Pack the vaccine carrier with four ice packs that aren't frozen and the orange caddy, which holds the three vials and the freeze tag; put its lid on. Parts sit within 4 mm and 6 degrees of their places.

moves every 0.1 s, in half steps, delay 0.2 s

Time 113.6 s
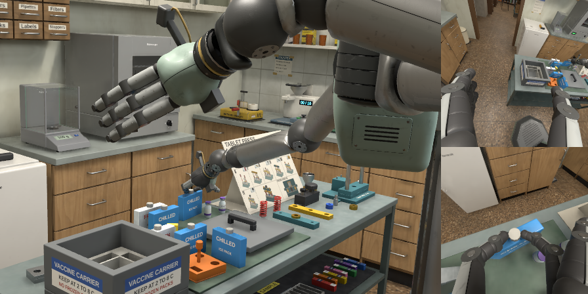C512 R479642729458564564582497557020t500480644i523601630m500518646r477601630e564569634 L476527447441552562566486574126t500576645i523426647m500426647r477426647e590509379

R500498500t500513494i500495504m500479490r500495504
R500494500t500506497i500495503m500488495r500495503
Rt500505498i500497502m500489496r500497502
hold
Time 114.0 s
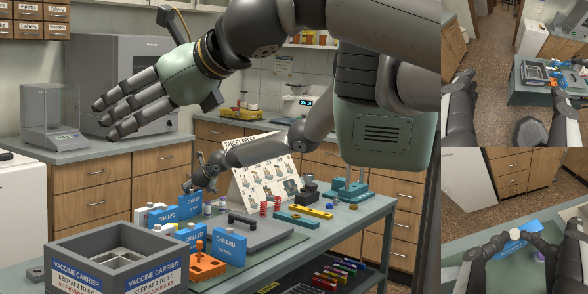C512 R479643729458564564582497557015t500483644i523593638m500516645r477593638e564569634 L476527447441552562566486574126t500576645i523426647m500426647r477426647e590509379

hold
Rt500508498i500502499m500488496r500502499
Rt500509497m500486495
Rt500512496m500483494
R502492499t500515494m500479491
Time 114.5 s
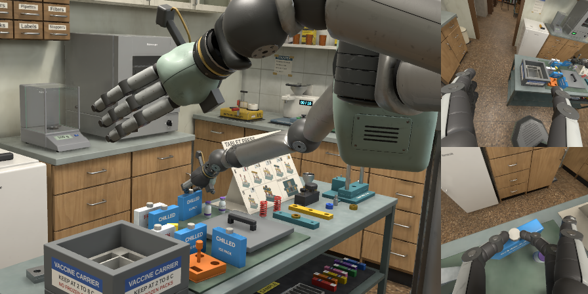C512 R479642729458564564582497557016t500482644i523587642m500516645r477587642e564569634 L476527447441552562566486574126t500576645i523426647m500426647r477426647e590509379

R503470497500498500500t500516493m500476489
R501444494t500518492m500473487e542500514
R498422481500496500500m500473486e555500518
R494410464500492500500
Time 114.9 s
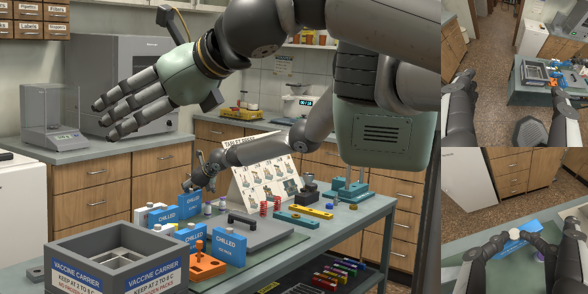C512 R479640729458564564582497558015t500483644i523589640m500516646r477589640e566570635 L476527447441552562566486574126t500576645i523426647m500426647r477426647e590509379

R489412444500486500500m500474487
R483426428500482500500
R478446414500478500500e538508497
R476460406500476500500e534508494
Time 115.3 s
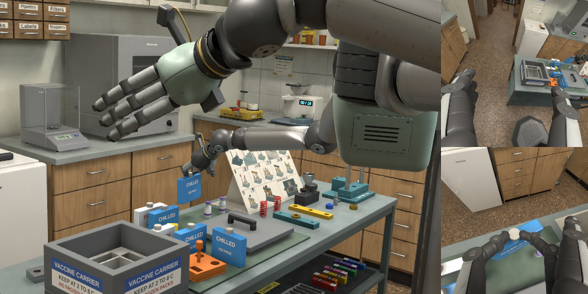C512 R478623722454565561578497562015t500483644i523589640m500515646r477589640e579571638 L476527447441552562566486574126t500576645i523426647m500426647r477426647e590509379

R476472404500476500500e525512490
R475480401500474502500e519514488
R473484399500474502500t500517493m500475488e515514487
R474486397498474500500e509512488
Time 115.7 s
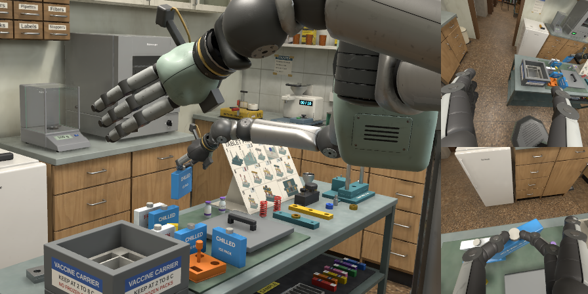C512 R472615702445565552566496575015t500483644i523589640m500515646r477589640e587573636 L476527447441552562566486574126t500576645i523426647m500426647r477426647e590509379

R473484399498474500500e503512488
R474484403500474500500e501510488
R476486404500476500500e497510487
R475486401500476500500e493510488
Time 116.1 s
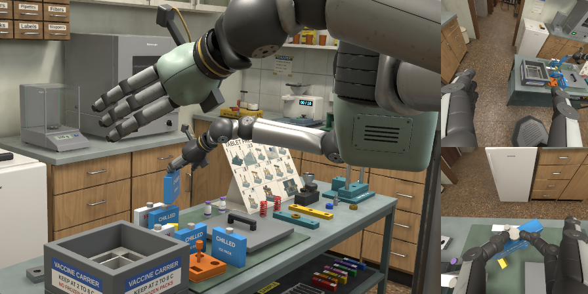C512 R466612679435565540551497586015t500483644i523589640m500516646r477589640e589576633 L476527447441552562566486574126t500576645i523426647m500426647r477426647e590509379

R475488401500474500500e488510489
R475484401500474500500e484510488
R474486403500476500500e482508487
R474486403500476500500e478508488
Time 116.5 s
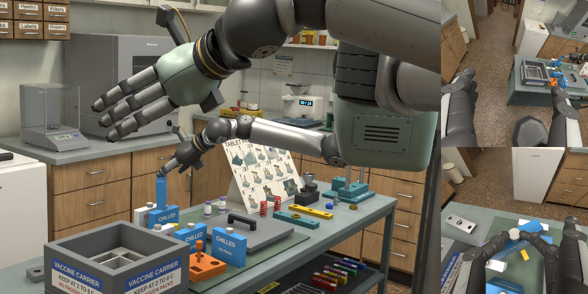C512 R460609657429565527533497594015t500483644i523589640m500516646r477589640e588578631 L476527447441552562566486574126t500576645i523426647m500426647r477426647e590509379

R475486401498474500500e475510486
R477486402498474500500e471510485
R475486401500474502500e467508484
R474486403500474502500e463508483
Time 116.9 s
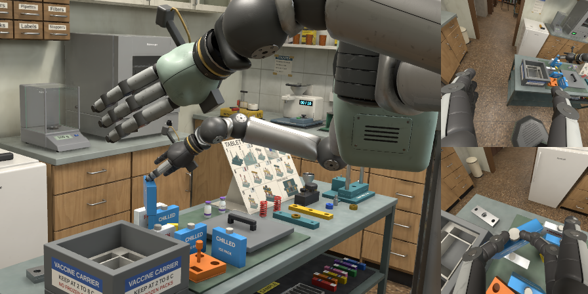C512 R454606635426565514516497599015t500483644i523589640m500516646r477589640e583580628 L476527447441552562566486574126t500576645i523426647m500426647r477426647e590509379

R475486401500474500500e459506482
R474484403500476500500e456504479
R473484401500476500500e452502478
R474486405500476500500
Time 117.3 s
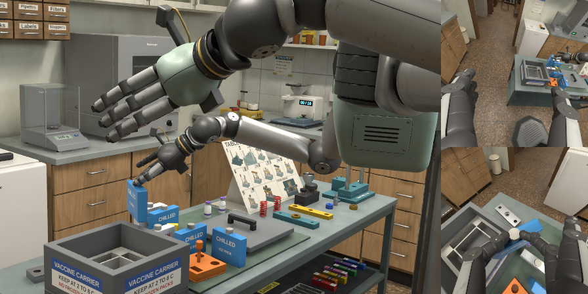C512 R448604613424565499496497600015t500483644i523589640m500516646r477589640e576582624 L476527447441552562566486574126t500576645i523426647m500426647r477426647e590509379

R475486401498474500500
R474488403498474500500
R474488403500474500500
R474490403500476500500
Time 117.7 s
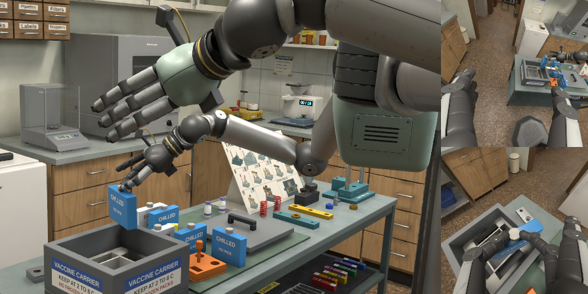C512 R441601591426565485477497597015t500483644i523589640m500516646r477589640e565582618 L476527447441552562566486574126t500576645i523426647m500426647r477426647e590509379

R475496407500476500500
R478502414500478500500
R485512435500484502500e472494481
R493520463500490502500e488498491
